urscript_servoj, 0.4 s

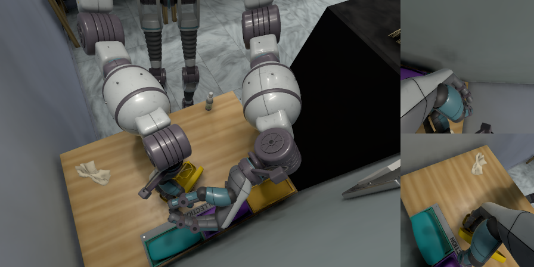R joints 47 2 -29 66 17 -94 159, 804 -15 69, 50 44 -75, -48 -58 -66, 63, tips 21 17 153, 34 99 154, 9 101 155. L joints 48 10 -19 64 73 -62 63, 856 -20 248, -7 -100 -5, -74 2 68, 5, tips 21 -45 153, 34 -70 154, 9 -71 155. Torso joints 562. Base. Camera 908 -6 743, -42 10 -90, 11 99 6
servoj([0.8159, 0.0387, -0.5092, 1.1601, 0.2909, -1.6397, 2.7741]) # right
rq_move(121) # right
set_thumb([0.021, 0.017, 0.153]) # right
set_index([0.034, 0.099, 0.154]) # right
set_middle([0.009, 0.101, 0.155]) # right
servoj([0.8353, 0.1772, -0.3264, 1.1175, 1.2702, -1.0834, 1.1033]) # left
rq_move(244) # left
set_thumb([0.021, -0.045, 0.153]) # left
set_index([0.034, -0.070, 0.154]) # left
set_middle([0.009, -0.071, 0.155]) # left
set_torso([0.562])
set_base([0.000, 0.000, 0.0000])

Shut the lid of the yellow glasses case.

servoj([0.7975, 0.0502, -0.5010, 1.2318, 0.2921, -1.6907, 2.7815]) # right
rq_move(122) # right
set_index([0.034, 0.098, 0.154]) # right
set_middle([0.009, 0.099, 0.155]) # right
servoj([0.8345, 0.1771, -0.3266, 1.1160, 1.2705, -1.0833, 1.1022]) # left
set_middle([0.009, -0.071, 0.154]) # left
set_base([0.000, 0.000, 0.0002])
